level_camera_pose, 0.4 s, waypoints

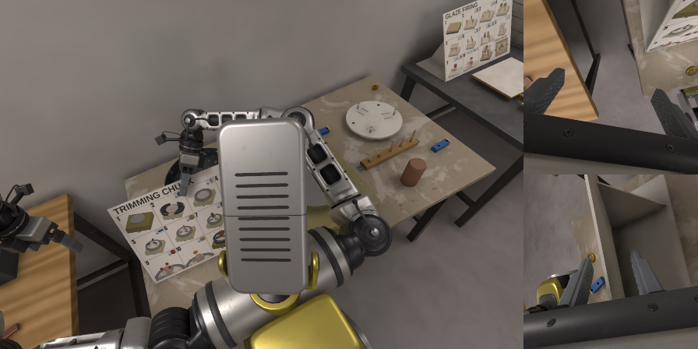R -317 657 451, -34 74 -59, -34 48 81, 47. L -581 584 252, 0 100 0, 100 0 -8, 110. Base. Camera 895, -10 80 59, 99 12 0
R421664363466574441466548581047 L355646313500600500600500492110 B500500500

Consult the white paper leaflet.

R421664363466573441466549580007
